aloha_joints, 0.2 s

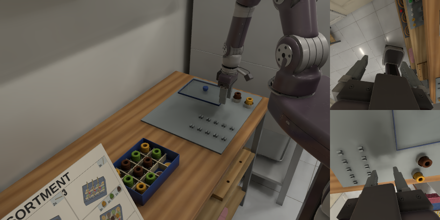R joints 95 28 48 92 4 12 -43, 32 -518 94, 1 0 -100, -84 -55 -1, 46. L joints 7 27 4 114 0 36 -7, 425 231 267, 0 0 -100, 0 -100 0, 94. Torso joints 807. Base. Camera 682 311 727, -34 -76 -56, -91 40 0
[0.117, 0.470, 0.062, 1.991, 0.000, 0.620, -0.117, 1.00, 1.666, 0.491, 0.836, 1.601, 0.074, 0.212, -0.748, 0.49, 0.807, 0.000, 0.000, 0.000]

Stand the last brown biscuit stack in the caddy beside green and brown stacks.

[0.116, 0.470, 0.062, 1.992, -0.002, 0.619, -0.115, 1.00, 1.787, 0.572, 0.770, 1.500, -0.003, 0.290, -0.764, 0.49, 0.807, 0.000, 0.000, 0.000]
